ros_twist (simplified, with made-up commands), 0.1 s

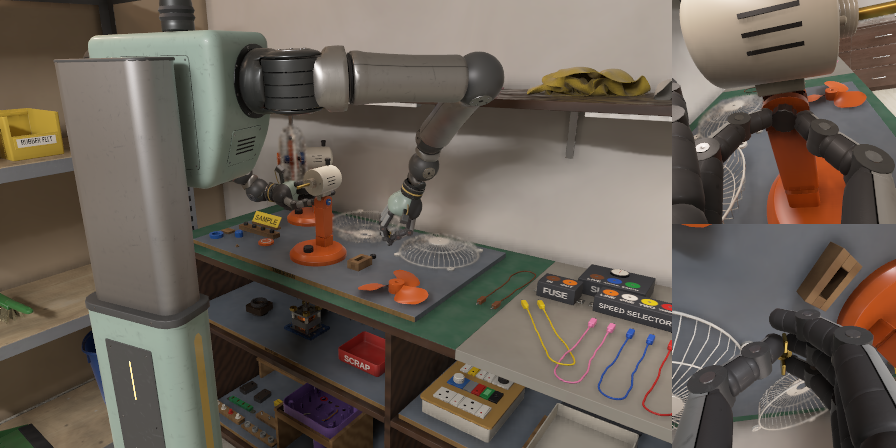R 521 -259 882, 10 41 -91, -40 85 34, 0, tips 0 -8 144, 23 -1 143, 0 8 147, -23 6 146. L 551 -9 958, -18 -98 2, -95 17 -26, 14, tips 0 17 143, 23 -85 142, 0 -15 146, -23 -85 142. Base. Camera -755 -717 1369, 85 42 -31, 43 -90 -2

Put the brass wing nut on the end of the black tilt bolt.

right_twist: {linear: {x: 0.005, y: 0.065, z: 0.033}, angular: {x: 0.33, y: -0.73, z: 1.06}}
right_gripper: {position: 0.000}
right_thumb: {thumb_x: 0.000, thumb_y: 0.000, thumb_z: 0.000}
right_index: {index_x: 0.000, index_y: 0.000, index_z: 0.000}
right_middle: {middle_x: 0.000, middle_y: 0.000, middle_z: 0.000}
right_ring: {ring_x: 0.000, ring_y: 0.000, ring_z: 0.000}
left_twist: {linear: {x: 0.000, y: 0.000, z: 0.000}, angular: {x: 0.00, y: 0.00, z: 0.00}}
left_gripper: {position: 0.000}
left_thumb: {thumb_x: 0.000, thumb_y: 0.000, thumb_z: 0.000}
left_index: {index_x: 0.000, index_y: 0.000, index_z: 0.000}
left_middle: {middle_x: 0.000, middle_y: 0.000, middle_z: 0.000}
left_ring: {ring_x: 0.000, ring_y: 0.000, ring_z: 0.000}
cmd_vel: {linear: {x: 0.000, y: 0.000}, angular: {z: 0.00}}
